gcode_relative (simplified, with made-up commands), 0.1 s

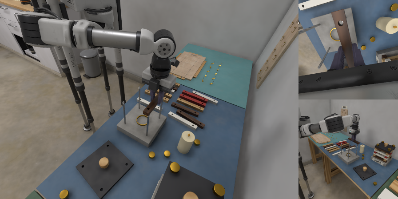R 701 -30 214, 0 0 -100, 95 31 0, 21. Base. Camera 985 -347 613, -52 51 -69, 66 75 6

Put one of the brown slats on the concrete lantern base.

G91 G1 X-0.6 Y-0.1 Z-2.5 A0.0 B0.0 C0.0 S10.9
